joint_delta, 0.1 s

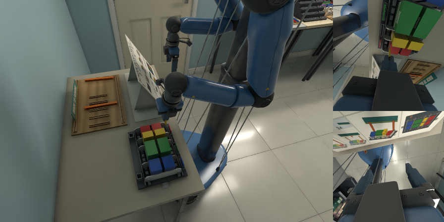R joints 5 -49 144 0 -95 -5, 149 -221 153, 0 0 -100, 0 -100 0, 94. L joints -8 -26 136 12 -103 105, 279 142 162, 8 -21 -97, 100 6 6, 3. Torso joints 845. Base. Camera 415 611 762, -19 -63 -76, -97 26 3

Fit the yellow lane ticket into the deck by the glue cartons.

R500501500500499500500 L542462459487544438497 B500500500
